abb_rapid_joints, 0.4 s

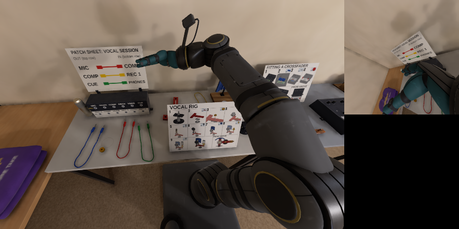R joints -19 -18 -13 105 67 70 29, 360 219 521, -32 95 -3, 86 28 -43, 81, tips 13 -10 103, 18 89 104, 3 90 105. Torso joints 574. Base. Head -5 52. Camera 14 153 699, 61 -5 -79, -9 -100 0
MoveAbsJ [-19.3,-17.7,-13.3,104.9,67.3,69.6,29.1], vmax, fine, tool0;
g_MoveTo 80.6;
Set_thumb [12.6,-10.3,103.3];
Set_index [17.8,88.9,104.3];
Set_middle [3.4,89.5,105.3];
Set_torso [574.3];
Set_base [0.0,0.0,0.0];
Set_head [-4.9,52.1];

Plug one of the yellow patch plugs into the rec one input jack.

MoveAbsJ [-13.0,-16.4,-17.4,97.7,55.5,70.0,26.2], vmax, fine, tool0;
g_MoveTo 56.2;
Set_thumb [12.8,6.5,104.3];
Set_index [17.8,72.0,105.4];
Set_middle [3.4,72.4,105.3];
Set_base [0.1,0.0,0.0];
